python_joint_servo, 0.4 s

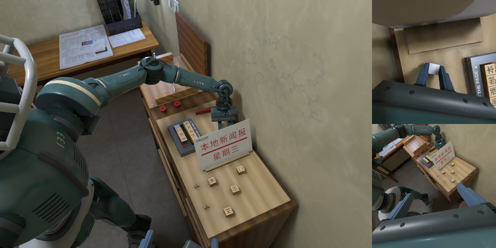R joints 71 42 -41 101 -65 89 -28, 429 -96 1230, -10 76 -64, 99 5 -10, 110. L joints 63 63 -82 58 -67 69 -95, 485 458 877, 7 -39 -92, -99 -16 -1, 25. Torso joints 470. Base. Camera 497 -215 1697, -18 65 -74, 98 17 -8
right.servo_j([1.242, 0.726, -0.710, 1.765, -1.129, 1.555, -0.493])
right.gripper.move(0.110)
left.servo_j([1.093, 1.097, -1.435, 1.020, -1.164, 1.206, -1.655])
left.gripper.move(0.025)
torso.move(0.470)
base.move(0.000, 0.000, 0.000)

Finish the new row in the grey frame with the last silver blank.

right.servo_j([1.242, 0.727, -0.710, 1.766, -1.129, 1.555, -0.492])
left.servo_j([1.123, 1.125, -1.429, 1.059, -1.176, 1.235, -1.626])
left.gripper.move(0.000)
